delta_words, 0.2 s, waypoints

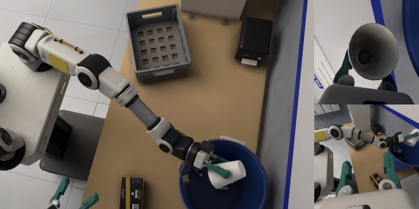R -216 751 33, 46 41 79, 88 -16 -44, 72. L 165 903 98, 85 -21 -48, 44 79 43, 51. Camera 1273, -4 95 31, 100 4 0

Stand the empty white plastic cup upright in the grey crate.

R left 1 tipaway 0 L right 15 up 11 away 4 tipaway 0 close 2
